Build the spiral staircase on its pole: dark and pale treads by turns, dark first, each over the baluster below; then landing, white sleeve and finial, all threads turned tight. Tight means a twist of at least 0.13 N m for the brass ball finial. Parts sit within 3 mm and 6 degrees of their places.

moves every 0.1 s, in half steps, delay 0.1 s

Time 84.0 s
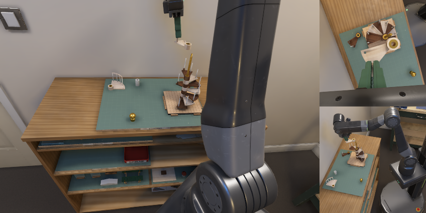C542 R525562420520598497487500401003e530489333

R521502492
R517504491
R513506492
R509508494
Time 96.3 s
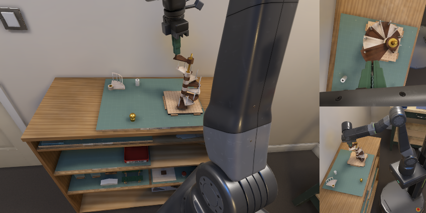C542 R525577413519598508537500407003e532486325

R499534496
R499530496
R500524498
R500518498
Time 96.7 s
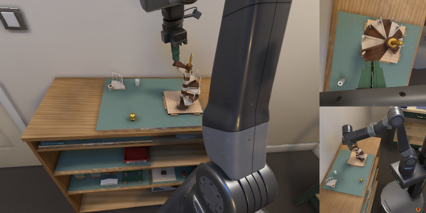C542 R525583413519598508537500407003e531487326

R500512498
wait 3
R500498498500500500517
hold
hold
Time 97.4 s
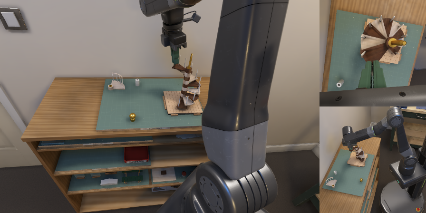C542 R525586413519598508537500407003e530487328

hold
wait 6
R502500498
hold
hold
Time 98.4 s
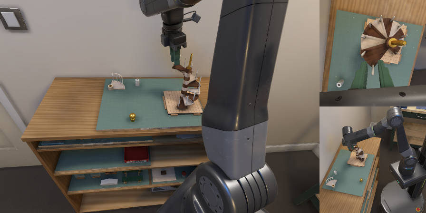C542 R525586413519598508537500407020e530487328

hold
R483482493500500502524
R461472489498500502500
R437486487499500504500
R421516488497498507500
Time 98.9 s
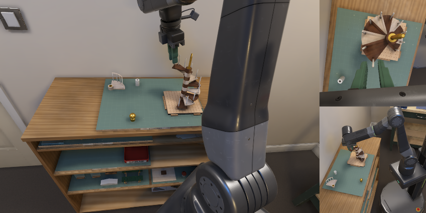C542 R521583412518598507537500407020e530487326

R408538494497498509500
R401552503495498509500
R397554514495496509500
R395548525496494511500
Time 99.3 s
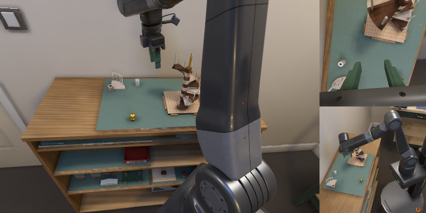C542 R499591412513599505538499408044e519492334

R394540531498494511500
R395536537497494509500
R392534535497494509500
R394536533497494509500
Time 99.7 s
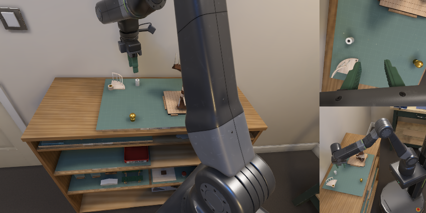C542 R479599418507600503542500409044e509499341

R401538528497494509500
R413540523497494507500
R436538515497494507500
R459536509
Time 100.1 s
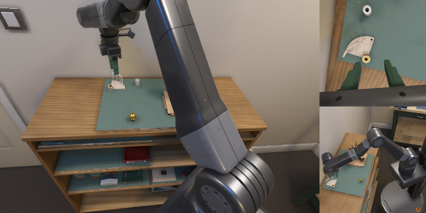C542 R458608425502600500546499411044e497512350

R480520503500498502500
hold
hold
hold
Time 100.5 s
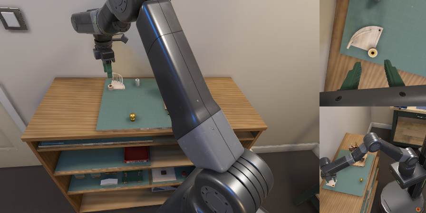C542 R452613427500600500548500412044e493516353

hold
hold
R504516499
R504536501
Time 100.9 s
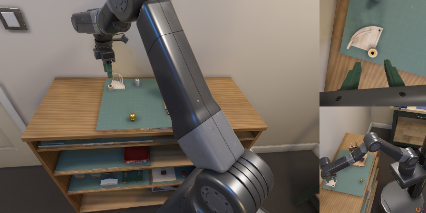C542 R452613427500600500548500412044e493516353

R504552499
R502556498
R502554498
R500546498
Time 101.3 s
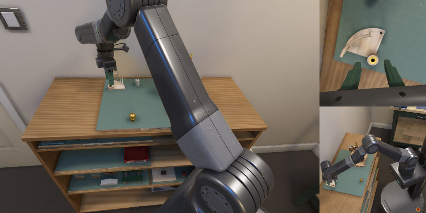C542 R452626427500600500548499412044e491521356

R500536498
R500526498
R502512498
hold
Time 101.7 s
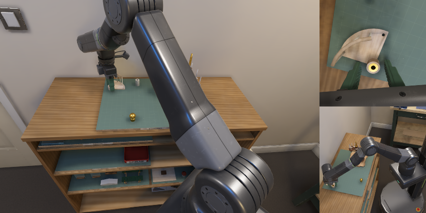C542 R452632427500600500548500412044e489524357

R502498500
hold
hold
hold
R500498498500498502460
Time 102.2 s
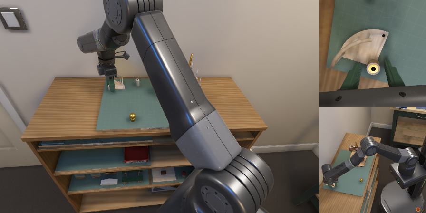C542 R452632427500600500548500412044e489524358

R500498498500498502460
R502498498502500500460
hold
R502498498500500500460
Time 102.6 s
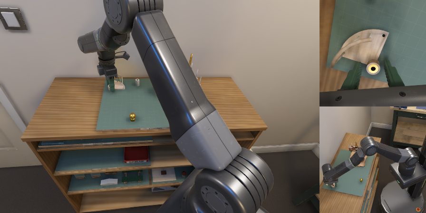C542 R452632427500600500548500412023e489524357

R502498498500500500477
hold
hold
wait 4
R510466496500510500500
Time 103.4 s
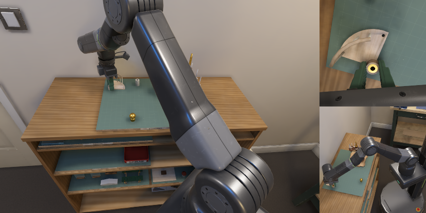C542 R452632427500600500548500412022e490524357

R523436492500522500500
R542422484500542500500
R555428478500558500500
R563438475500568500500
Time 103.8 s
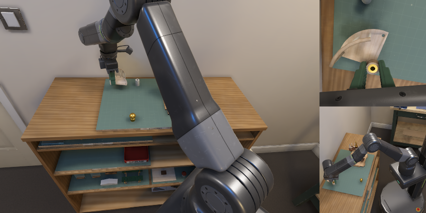C542 R457621425500600500532500405022e494516354

R567446474500570500500
R566454472498570500500
R566456472498572498500
R566458472500572498500
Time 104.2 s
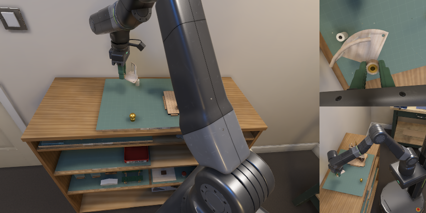C542 R472609419499600500475500403022e507503345

R564456472500572498500
R564454472500572500500
R564452472500572500500
R564452470500572500500
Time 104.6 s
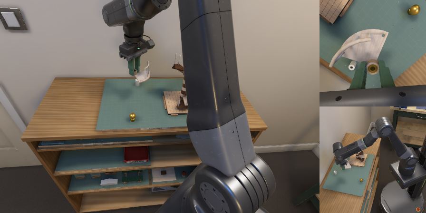C542 R486599414499600500429500430022e517494337

R562450471500572498500
R562450473500572498500
R563450475500572500500
R567450474500572500500
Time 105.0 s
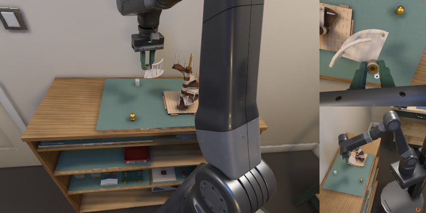C542 R500589408500600500403500476022e526488328

R568450474498570500500
R569452476498570500500
R571454479500572498500
R572456481500572498500
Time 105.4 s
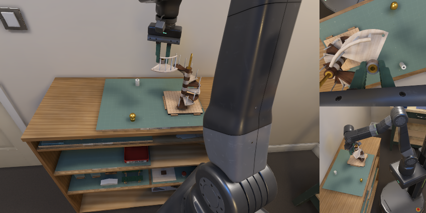C542 R514579403499600500404499529022e534484319

R572460481500572500500
R569464486500572500500
R565466489500572498500
R557472492500572498500
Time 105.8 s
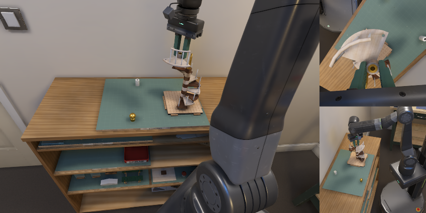C542 R529570400499600500433499574022e540482312

R548478496500572498500
R536484500500570498500
R525492504500564500500
R511498506500550500500
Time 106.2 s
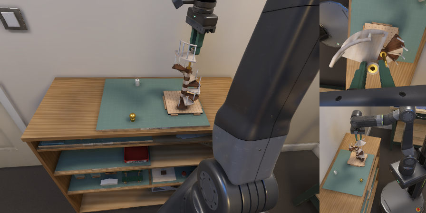C542 R539566399500600500479500598022e542482311

R503500506500536500500
R500500502500520500500
hold
hold
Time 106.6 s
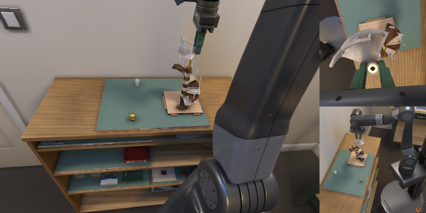C542 R540566400500600499502501600022e542482312

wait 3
R498498498
hold
hold
R500500498
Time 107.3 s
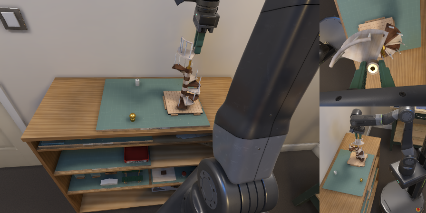C542 R540566400499600500502500600022e542482312

hold
R498500500
R495500509502500498500
R493500519
R492502524
R492506522
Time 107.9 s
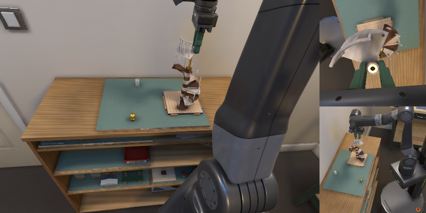C542 R539567403500600500502500600022e541482314

R493508516
R495510507
R498512502
R500514498
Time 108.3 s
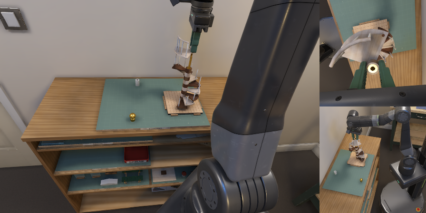C542 R538569407500600500502500600022e540483318

R500514498
R500514498
R500516498
R499518496
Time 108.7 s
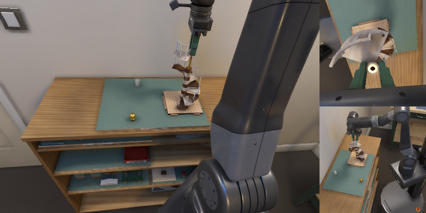C542 R538572407500600500502500600022e540484319

R499522496
R500526498
R500532498
R500536498
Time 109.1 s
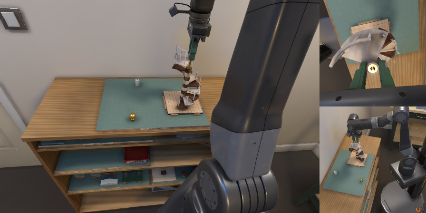C542 R538577407500600500502500600022e539484321

R500532498
R500524498
R500518498
R500512498
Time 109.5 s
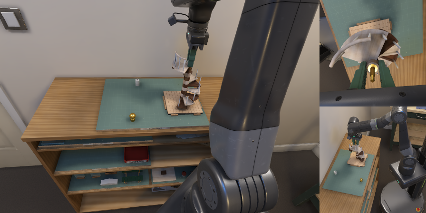C542 R538584407500600500502500600022e539485324

R500506498
hold
hold
R500500498500502500522
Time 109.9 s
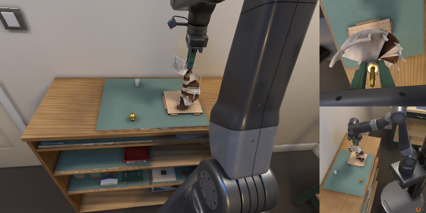C542 R538586407500600500502500600022e539485324

hold
R500500498500500500500
hold
hold
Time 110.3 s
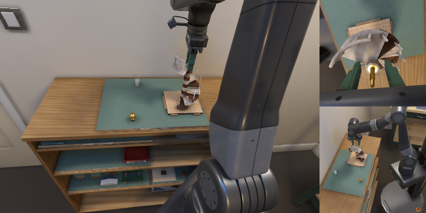C542 R538586407500600500502500600044e539485324

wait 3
R497466496500500500494
R496432499
R492406499
R486396502
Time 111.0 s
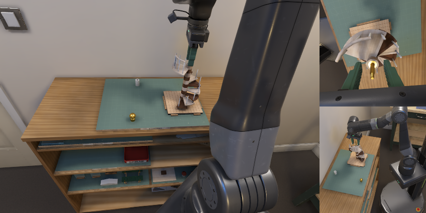C542 R537577407500600500502500600038e539484320

R474406505
R461434509
R446474518
R432510526
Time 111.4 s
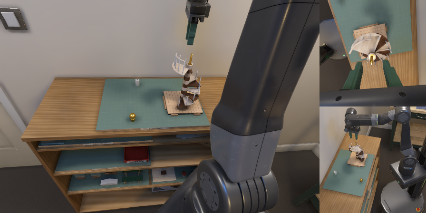C542 R531559409500600500502500600038e538484319

R419540537
R412560542
R411572546
R413576550
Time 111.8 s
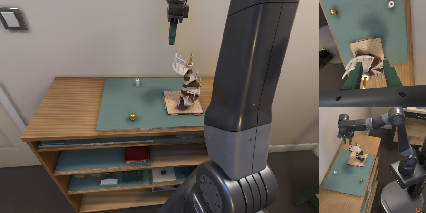C542 R513569417501600500502500600038e529489331

R419582549
R423584548
R427588547
R431592545500498502500
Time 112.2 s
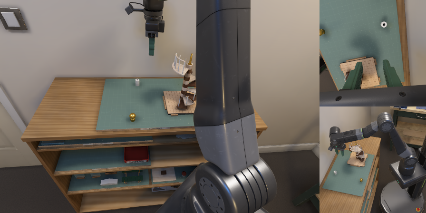C542 R498584427501600499502501600038e521496343

R442592539500496502500
R455590530
R473576519502498502500
R487558508
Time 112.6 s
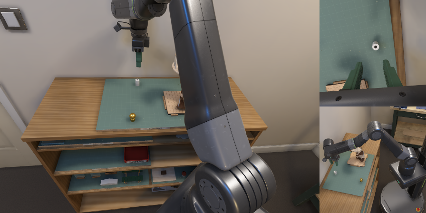C542 R484607437500600499500501600038e509511357

R496532501
hold
hold
hold
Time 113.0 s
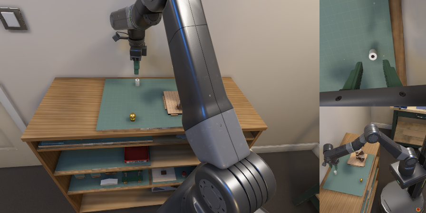C542 R483613438500600500500500600038e508512359

hold
hold
hold
R502496498
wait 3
R500518498500498500500
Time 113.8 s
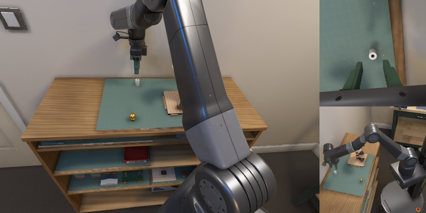C542 R483613438500600500500500600038e508512359

R500538498
R502552498
R502554498
R502550498
